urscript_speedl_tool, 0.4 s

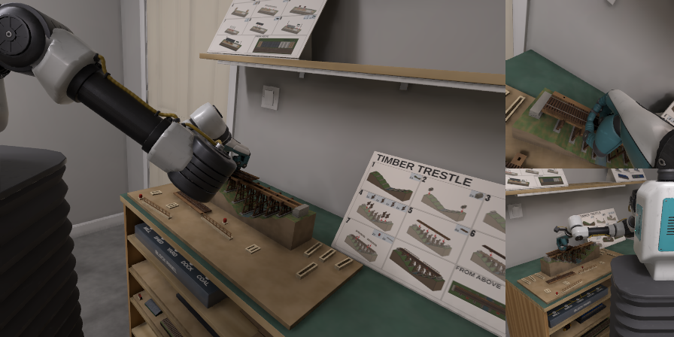R -32 331 918, 3 99 10, 79 -8 61, 0, tips 18 39 106, 19 51 108, 7 45 63, -10 42 56, -22 41 51. Base. Camera 462, 3 32 95, 100 -9 0

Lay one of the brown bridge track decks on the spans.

speedl(in_tool([-0.001, -0.001, 0.002, -0.01, 0.01, 0.00]), a=5)
rq_move(255)
set_thumb([0.000, 0.000, 0.000])
set_index([0.000, 0.000, 0.000])
set_middle([0.000, 0.000, 0.000])
set_ring([0.000, 0.000, 0.000])
set_little([0.000, 0.000, 0.000])
set_base([0.000, 0.000, 0.000])
